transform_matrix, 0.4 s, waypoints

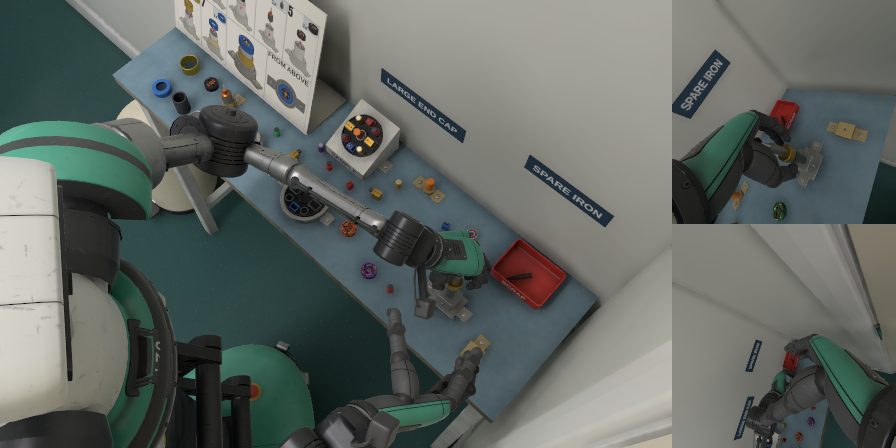R 435 -10 378, 34 91 -22, 80 -40 -44, 96, tips 15 -12 123, 21 106 124, 4 106 125, -13 107 122, -28 104 102. L 527 147 107, 1 -1 -100, -100 -5 -1, 34, tips 16 -22 125, 24 -71 125, 7 -71 125, -10 -41 65, -22 -39 59. Base. Camera 320 -202 1166, 2 41 -91, 99 -11 -3
right matrix: 0.490 0.803 0.338 0.435 0.029 -0.402 0.915 -0.010 0.871 -0.439 -0.220 0.378; gripper: 0.096; thumb: 0.015 -0.012 0.123; index: 0.021 0.106 0.124; middle: 0.004 0.106 0.125; ring: -0.013 0.107 0.122; little: -0.028 0.104 0.102
left matrix: 0.052 -0.999 0.007 0.527 -0.999 -0.052 -0.006 0.147 0.007 -0.006 -1.000 0.107; gripper: 0.034; thumb: 0.016 -0.022 0.125; index: 0.024 -0.071 0.125; middle: 0.007 -0.071 0.125; ring: -0.010 -0.041 0.065; little: -0.022 -0.039 0.059
base: 0.000 0.000 0.000

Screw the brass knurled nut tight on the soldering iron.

right matrix: 0.490 0.803 0.338 0.436 0.028 -0.402 0.915 -0.010 0.871 -0.439 -0.220 0.378
left matrix: 0.829 -0.560 0.000 0.528 -0.560 -0.829 0.004 0.149 -0.002 -0.003 -1.000 0.106; middle: 0.007 -0.072 0.125; ring: -0.010 -0.040 0.066; little: -0.021 -0.040 0.059
